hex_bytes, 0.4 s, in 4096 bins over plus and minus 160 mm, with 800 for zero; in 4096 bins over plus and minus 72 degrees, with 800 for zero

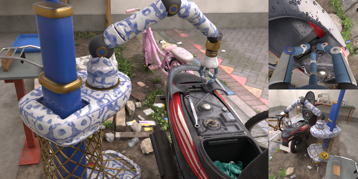R 403 645 1264, -1 100 0, 56 0 -83, 21, tips 0 -19 147, 16 9 146, -16 9 147. Base. Camera 705, 1 49 87, 100 -3 0

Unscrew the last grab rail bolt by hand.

7FE7FE80F808808DBDD9D800800800800800800800800800800800800
